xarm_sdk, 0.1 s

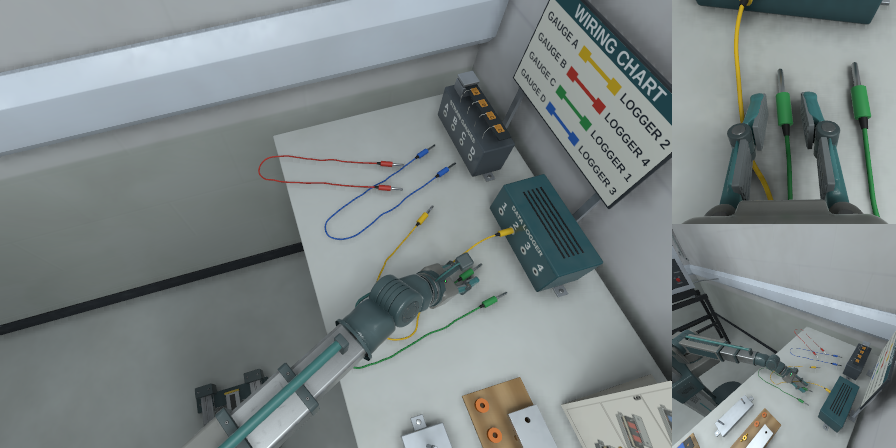R 360 -754 21, 18 -82 -55, -98 -21 0, 30. Base. Camera 159 -438 804, 45 -10 -89, -28 -96 -4
arm.set_servo_cartesian([360.2, -753.6, 21.4, -179.7, -56.6, -78.1])
arm.set_gripper_position(264)
base.move(0.0, 0.0, 0.0)

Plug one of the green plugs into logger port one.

arm.set_servo_cartesian([360.1, -753.7, 20.7, -179.7, -56.5, -78.1])
arm.set_gripper_position(0)
